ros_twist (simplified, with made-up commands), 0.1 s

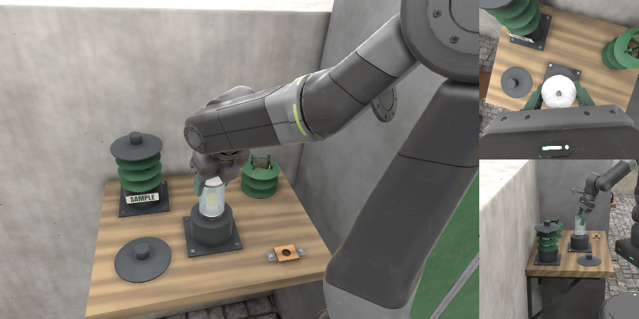R 458 -32 153, 34 -3 -94, -9 -100 0, 57. Camera 19 290 596, 61 -56 -56, -64 -77 6

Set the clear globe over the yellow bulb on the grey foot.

twist: {linear: {x: 0.001, y: -0.001, z: 0.000}, angular: {x: 0.00, y: 0.00, z: -0.73}}
gripper: {position: 0.053}
